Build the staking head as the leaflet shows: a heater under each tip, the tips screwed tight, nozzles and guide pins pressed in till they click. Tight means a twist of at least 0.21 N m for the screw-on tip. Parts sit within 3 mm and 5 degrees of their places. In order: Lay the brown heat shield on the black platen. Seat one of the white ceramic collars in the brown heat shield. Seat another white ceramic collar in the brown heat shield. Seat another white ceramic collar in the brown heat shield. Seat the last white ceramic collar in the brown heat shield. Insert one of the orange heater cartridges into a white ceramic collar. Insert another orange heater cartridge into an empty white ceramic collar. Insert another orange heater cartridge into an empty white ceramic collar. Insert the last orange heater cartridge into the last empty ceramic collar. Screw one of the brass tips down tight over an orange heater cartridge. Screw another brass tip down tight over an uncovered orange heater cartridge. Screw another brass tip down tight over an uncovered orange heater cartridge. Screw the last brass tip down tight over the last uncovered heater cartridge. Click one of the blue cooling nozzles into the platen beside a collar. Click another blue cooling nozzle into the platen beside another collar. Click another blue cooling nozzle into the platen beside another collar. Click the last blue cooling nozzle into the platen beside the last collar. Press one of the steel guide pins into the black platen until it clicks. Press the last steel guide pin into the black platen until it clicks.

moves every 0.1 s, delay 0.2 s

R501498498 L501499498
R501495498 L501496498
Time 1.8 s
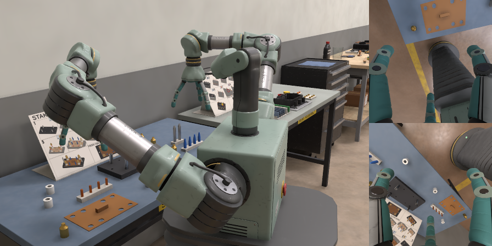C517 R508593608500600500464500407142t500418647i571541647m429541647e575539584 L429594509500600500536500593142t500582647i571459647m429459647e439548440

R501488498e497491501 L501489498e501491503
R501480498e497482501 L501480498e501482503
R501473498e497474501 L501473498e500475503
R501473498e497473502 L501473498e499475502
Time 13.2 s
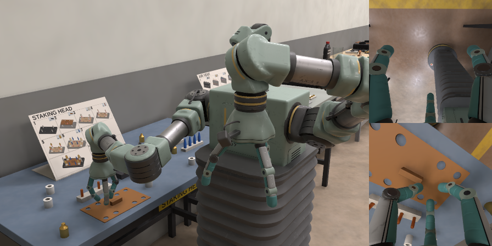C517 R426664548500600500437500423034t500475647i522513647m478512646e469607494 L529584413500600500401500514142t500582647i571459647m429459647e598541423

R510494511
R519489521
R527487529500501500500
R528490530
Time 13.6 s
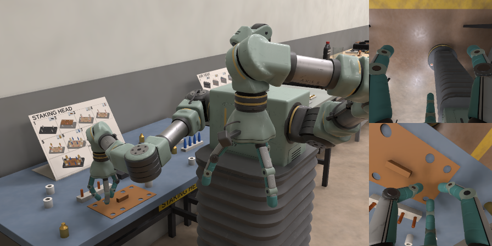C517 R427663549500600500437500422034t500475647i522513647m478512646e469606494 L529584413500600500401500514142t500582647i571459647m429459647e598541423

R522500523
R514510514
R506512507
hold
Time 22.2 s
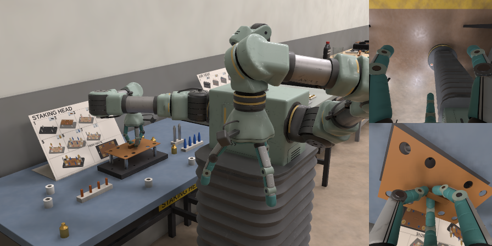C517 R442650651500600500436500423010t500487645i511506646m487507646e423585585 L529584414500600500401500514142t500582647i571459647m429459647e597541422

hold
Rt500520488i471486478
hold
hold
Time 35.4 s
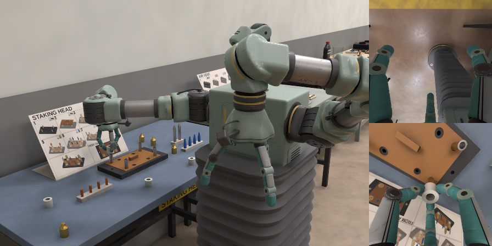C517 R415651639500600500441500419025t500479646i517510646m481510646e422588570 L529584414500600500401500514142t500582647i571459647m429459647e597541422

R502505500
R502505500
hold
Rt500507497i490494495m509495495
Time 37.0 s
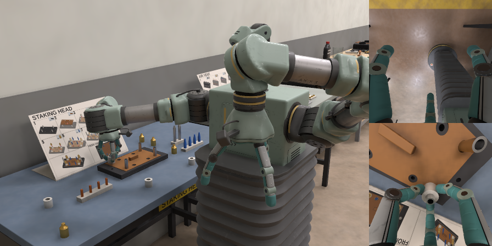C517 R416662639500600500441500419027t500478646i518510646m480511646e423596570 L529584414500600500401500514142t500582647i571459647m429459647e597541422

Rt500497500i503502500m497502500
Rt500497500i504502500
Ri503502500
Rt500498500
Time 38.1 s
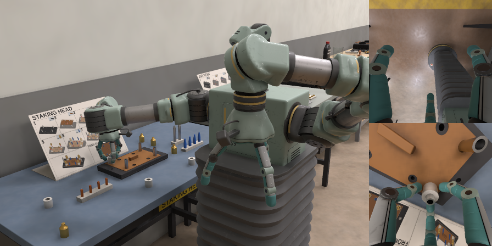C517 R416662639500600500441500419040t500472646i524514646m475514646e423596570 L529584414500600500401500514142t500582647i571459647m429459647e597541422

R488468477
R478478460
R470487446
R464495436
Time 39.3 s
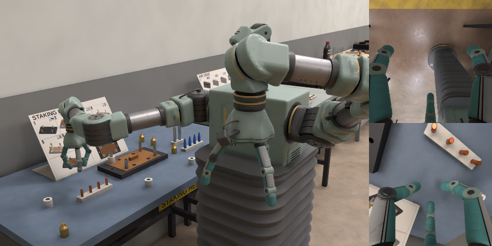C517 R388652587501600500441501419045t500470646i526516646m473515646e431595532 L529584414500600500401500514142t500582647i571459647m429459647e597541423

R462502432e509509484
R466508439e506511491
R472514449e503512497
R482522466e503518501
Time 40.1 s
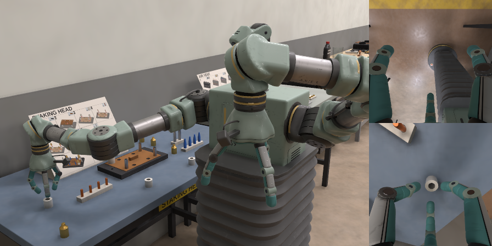C517 R372661555501600500441501419045t500470646i526516646m473515646e436604527 L529584414500600500401500514142t500582647i571459647m429459647e598541422

hold
hold
hold
hold
hold
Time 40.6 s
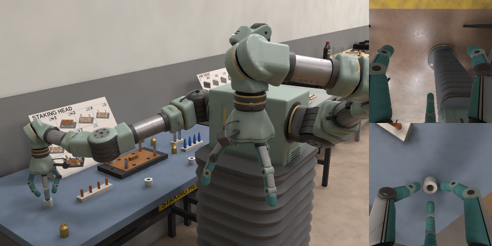C517 R371662555500600500441500419045t500470646i526516646m473515646e436604527 L529584414500600500401500514142t500582647i571459647m429459647e598541422

R502498501
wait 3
R501507500
R501515500
R501520501
R501518501
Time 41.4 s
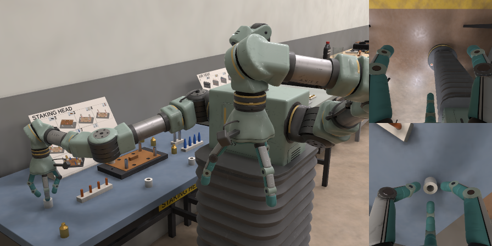C517 R372664555500600500441500419045t500470646i526516646m473515646e436606527 L529584414500600500401500514142t500582647i571459647m429459647e598541422

R502511501
R502505500
hold
Rt500503500i497498500m503498500
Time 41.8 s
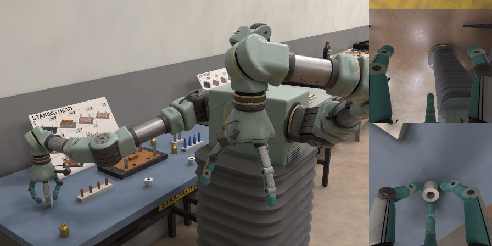C517 R372669555500600500441500419045t500470646i526516646m473515646e436609528 L529584414500600500401500514142t500582647i571459647m429459647e598541422

Rt500507500i494496500m507496500
Rt500506498i492495497m508495497
Rt500502500i498499500m502499500
Rt500503501i497498501m503498501
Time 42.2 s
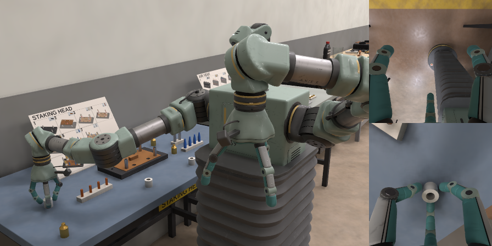C517 R372669555500600500441500419036t500475646i523513646m477513646e436610528 L529584414500600500401500514142t500582647i571459647m429459647e598541422

Rt500502502i499499502m501499502
Rt500503501i497498501m503498501
Rt500508496i490494495m510494495
Rt500510495i487492493m513493493
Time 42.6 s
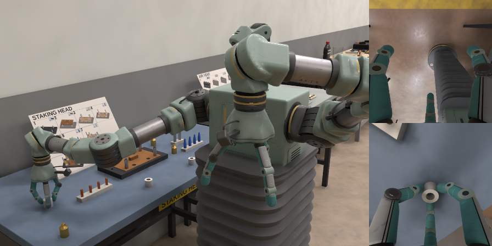C517 R372669555500600500441500419029t500478647i520511647m481511647e436610528 L529584414500600500401500514142t500582647i571459647m429459647e598541422

Rt500507497i491495495m509495495
Ri492496496
Rt500507497i490495495m510495495
Rt500508496m511494495
Ri489495495
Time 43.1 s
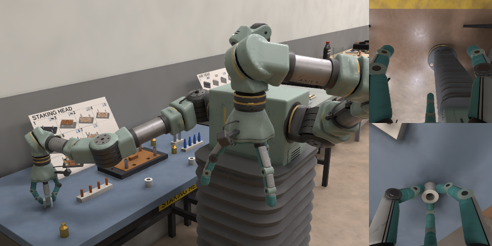C517 R372669555500600500441500419026t500479646i518510646m482510646e436610528 L529584414500600500401500514142t500582647i571459647m429459647e598541422

Rt500509496i488494494m512493494
R503491502t500511496i486493493m514492493
R506479505t500512495i485492492m515491492
R515470515m516491492
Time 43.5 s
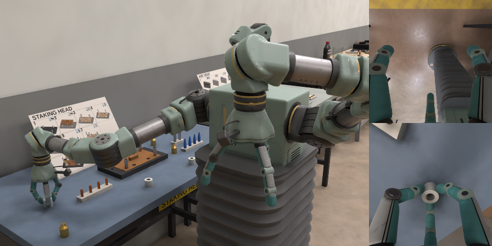C517 R372669555500600500441500419025t500479646i518510646m482510646e436609528 L529584414500600500401500514142t500582647i571459647m429459647e598541422

R530469530
R544473545500499500500
R555479554
R559483559i484491492m517490491
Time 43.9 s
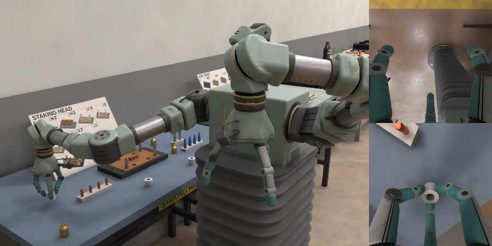C517 R377661561500600500441500419025t500480646i518510645m482510646e437603524 L529584414500600500401500514142t500582647i571459647m429459647e598541422

R561486561
R562487561
R562487561i485492492e487478520
R562487562e484475528
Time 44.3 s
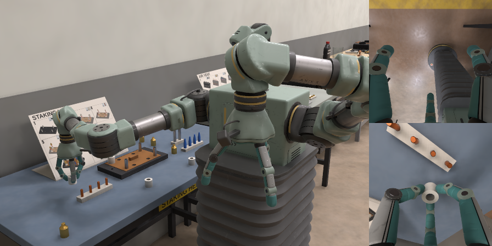C517 R394655581499600500442499419025t500480646i517510645m482510646e435597525 L529584414500600500401500514142t500582647i571459647m429459647e598541422

R562487562e482475538
R562488562
R561487561
R561487561
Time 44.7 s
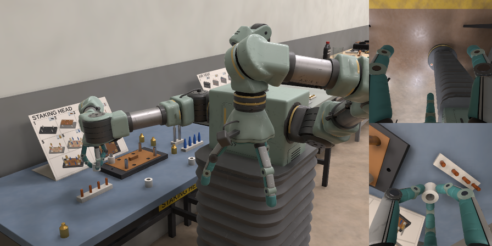C517 R411652599499600500442499419025t500480646i517510645m482510646e430591533 L529584414500600500401500514142t500582647i571459647m429459647e597541423

R561487561
R562487561
R561487560
R562487560
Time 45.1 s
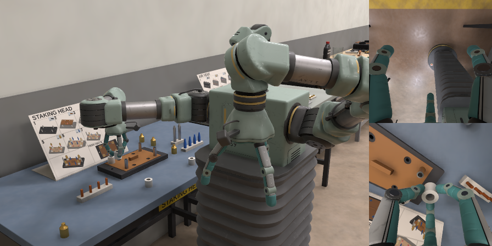C517 R432648623500600500442499419025t500480646i517510645m482510646e423582558 L529584414500600500401500514142t500582647i571459647m429459647e597541423

R561487560
R559491558
R553498552
R541508539
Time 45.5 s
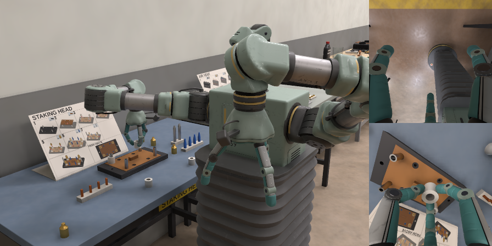C517 R451644644500600500442499419025t500480646i517510645m482510646e424577585 L529584414500600500401500514142t500582647i571459647m429459647e597541423

R526518525
R513520512
R506514505
hold
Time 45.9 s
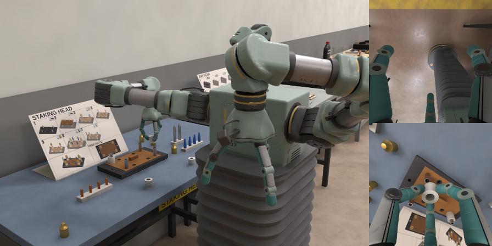C517 R462646656500600499442499419025t500480646i517510645m482510646e427578598 L529584414500600500401500514142t500582647i571459647m429459647e597541423

hold
hold
Ri485493493m516491491
hold
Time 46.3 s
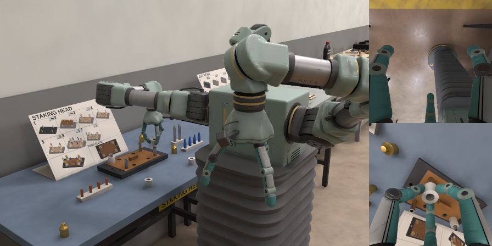C517 R463650658500600500442500419025t500480646i517510645m482510646e427580600 L529584414500600500401500514142t500582647i571459647m429459647e597541423

R501500499
R502502499
R502503499
R502504500
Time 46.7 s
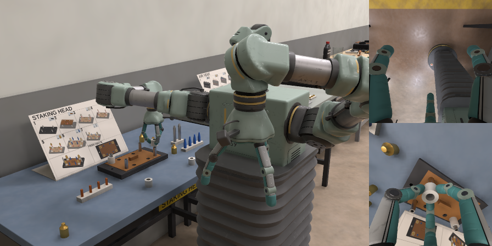C517 R463650658500600500442500419025t500480646i517510646m482510646e427580600 L529584414500600500401500514142t500582647i571459647m429459647e597541423

R502504500
R502504500
R501504500
R501504500
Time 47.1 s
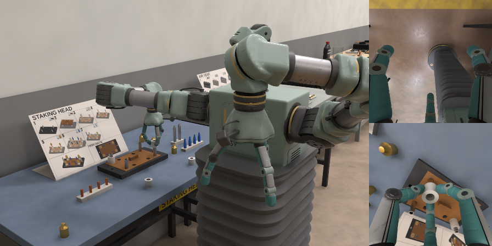C517 R463652657500600500442500419025t500480646i517510646m482510646e427580600 L529584414500600500401500514142t500582647i571459647m429459647e597541423

hold
hold
hold
hold
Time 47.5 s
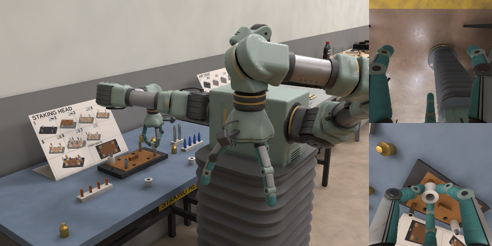C517 R463654657500600500442500419025t500480646i517510646m482510646e427581600 L529584414500600500401500514142t500582647i571459647m429459647e597541423

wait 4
R501507500
R501514500
R502520500
R501520500
R501516500
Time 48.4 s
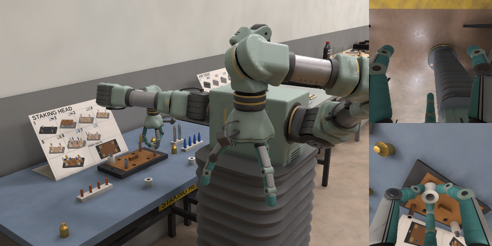C517 R463656657500600500442500419025t500480646i517510646m482510646e427581601 L529584414500600500401500514142t500582647i571459647m429459647e597541423

R501511500t500509496i489494495m513493494
Rt500503499i496498499m504498499
Rt500499500i501500500m499500500
Rt500498500i502501500m498501500
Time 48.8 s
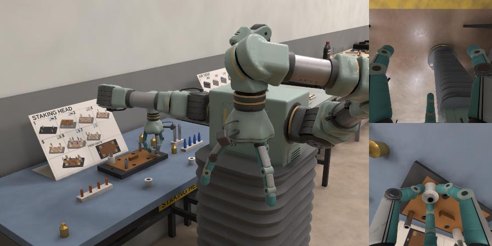C517 R463662657500600500442500419025t500480646i518510646m482510646e428583602 L529584414500600500401500514142t500582647i571459647m429459647e597541423

Rt500497500i502502500m497501500
Rt500497500i502502500m498501500
Ri502501500m498501500
Rt500498500i503501500m498501500
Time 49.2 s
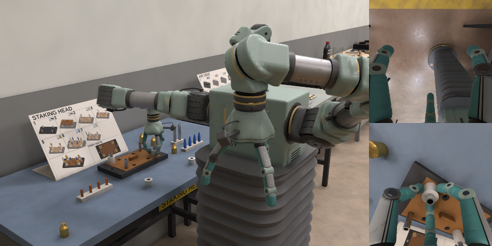C517 R463663657500600500442500419031t500476646i520512646m479511646e428583602 L529584414500600500401500514142t500582647i571459647m429459647e597541423

Rt500498500m498502500
Ri502501500
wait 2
R502485500t500496500i503502500m497502500
R504471499
R513463496
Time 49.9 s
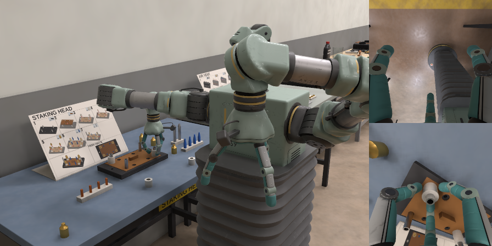C517 R463662657500600500442500419038t500473646i524513646m476514646e428583602 L529584414500600500401500514142t500582647i571459647m429459647e597541423

R526466491
R546478485
R563491480
R573503476499501501500
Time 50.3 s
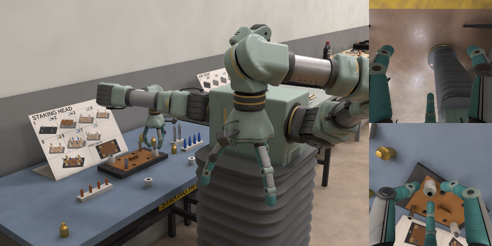C517 R468652656500600500442500419045t500469646i526515646m473515646e428580602 L529584414500600500401500514142t500582647i571459647m429459647e597541423

R576511475
R571515475
R563517478
R545520484
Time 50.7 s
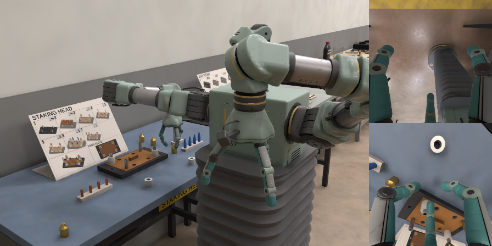C517 R488652650499600500441499419045t500469646i526515646m473515646e432580613 L529584414500600500401500514142t500582647i571459647m429459647e597541423

R527522490
R512517496
hold
R502503500
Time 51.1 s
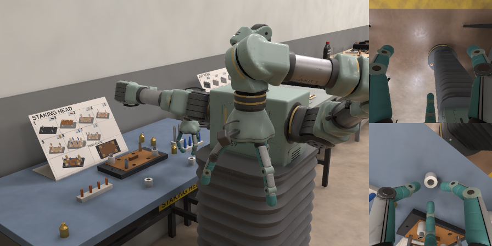C517 R506660645499600499441499419045t500469646i526515646m473515646e441585627 L529584414500600500401500514142t500582647i571459647m429459647e597541423

hold
hold
hold
R502507501
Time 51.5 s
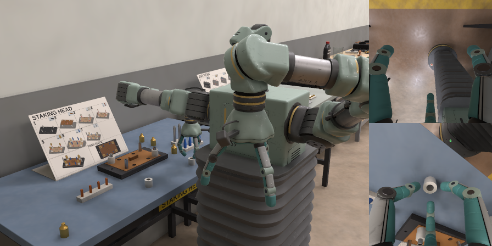C517 R506662645499600499441499419045t500469646i526515646m473515646e442585627 L529584414500600500401500514142t500582647i571459647m429459647e597541423

R502515501501500499500
R501520501
R501518500
R501512500
hold
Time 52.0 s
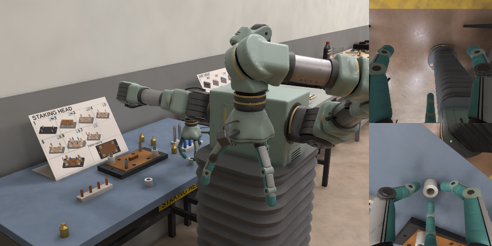C517 R506666645500600500441500419045t500469646i526515646m473515646e442586628 L529584414500600500401500514142t500582647i571459647m429459647e597541423

hold
Rt500503500i497498500m503498500
Rt500510500i492495500m509495500
Rt500505499i493496498m508496498
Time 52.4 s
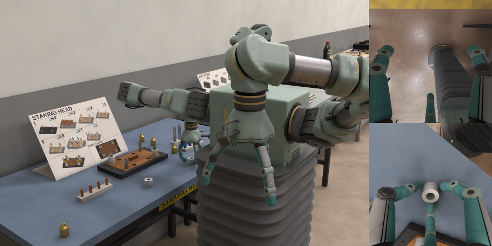C517 R506669645500600500441500419045t500469646i526515646m473515646e443587629 L529584414500600500401500514142t500582647i571459647m429459647e597541423

Rt500501500i499499500m502499500
Rt500501500i499500500m501499500
Rt500510497i488493495m512493495
Rt500519492i477487487m523486487
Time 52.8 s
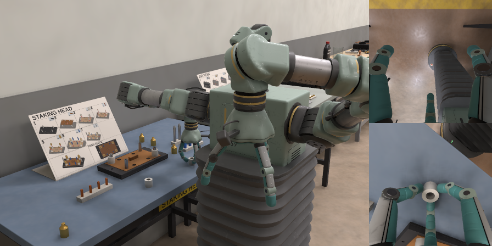C517 R506669645500600500441501419031t500475646i520511645m480512646e443587629 L529584414500600500401500514142t500582647i571459647m429459647e597541423

Rt500522489i473484483m527484482
hold
Ri476486485m524486484
Rt500521489i478486485
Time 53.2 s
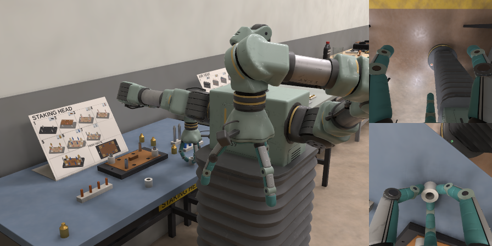C517 R506669645500600500441501419024t500479645i517510645m483510645e443587629 L529584414500600500401500514142t500582647i571459647m429459647e597541423

Rt500520490i478486486m523487485
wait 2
R499487501
R494475504i479486487m522487486
R479466512
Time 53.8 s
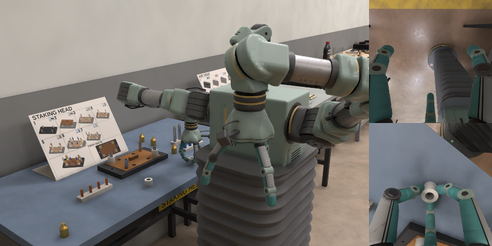C517 R506669645500600500441501419024t500479645i516510645m483510645e443587629 L529584414500600500401500514142t500582647i571459647m429459647e597541423

R463465519t500519491
R449469527
R441473531
R437476533i480486487
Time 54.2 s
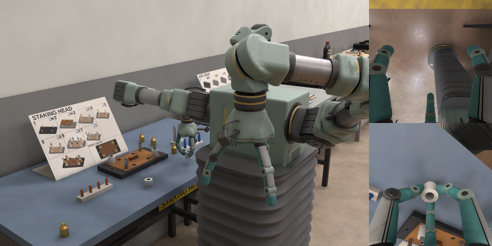C517 R498659649500600501441501419024t500479645i517510645m483510645e436582619 L529584414500600500401500514142t500582647i571459647m429459647e597541423

R435478534500500501500
R435478534
R435478534
R435478533
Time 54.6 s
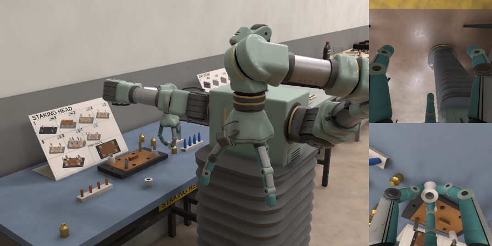C517 R477651659500600500441500419024t500479645i517510645m483510645e430579608 L529584414500600500401500514142t500582647i571459647m429459647e597541423

R436481532
R444489528
R455499523
R471510515m521487487
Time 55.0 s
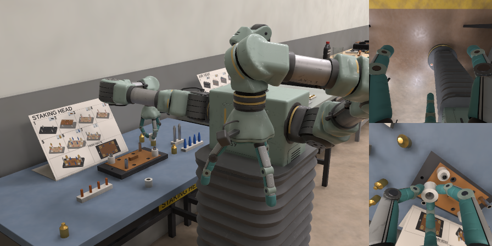C517 R454645669500600500441500419024t500479645i517510645m483510645e429578605 L529584414500600500401500514142t500582647i571459647m429459647e597541423

R485517509
R495515504
hold
hold
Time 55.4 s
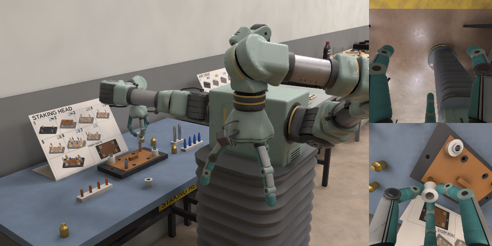C517 R444648673500600500441500419024t500479645i517510645m483510645e429580606 L529584414500600500401500514142t500582647i571459647m429459647e597541423

hold
hold
hold
R501499499501500499500
R500499498502500498500e496506493
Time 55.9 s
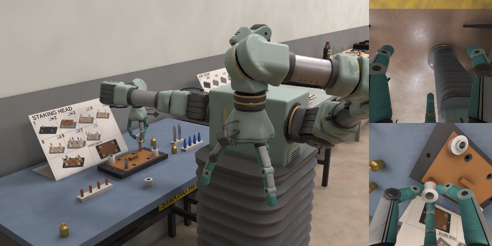C517 R444650673500600500441500419024t500479645i517510645m483510645e429581606 L529584414500600500401500514142t500582647i571459647m429459647e597541423

R500501498t500519490i481485487m520486487e496506492
R500503499
R501505500
R501505500
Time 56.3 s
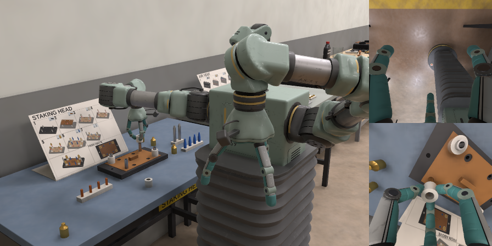C517 R444651673502600502441503419024t500479645i517509645m483509645e429582604 L529584414500600500401500514142t500582647i571459647m429459647e597541423

R502505501
R502505500
R502503500
hold
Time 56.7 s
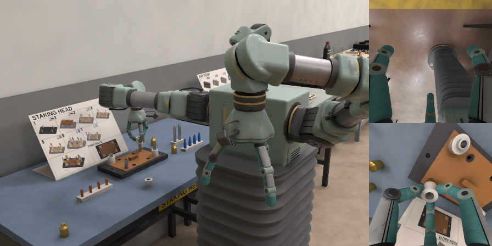C517 R444653673502600502441503419024t500479645i517509645m483509645e429583605 L529584414500600500401500514142t500582647i571459647m429459647e597541423

hold
hold
R501506501
R501514501
R501519501
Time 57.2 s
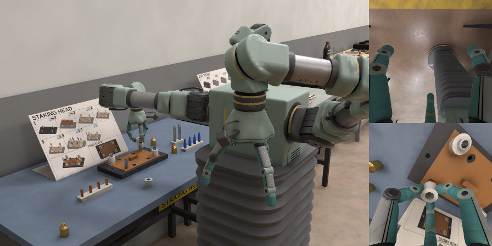C517 R444654673502600502441503419024t500479645i517509645m483509645e429583605 L529584414500600500401500514142t500582647i571459647m429459647e597541423

R501519500
R501515500
R501511500t500515493i485488491m516489491
Rt500505498i495496498m506496498
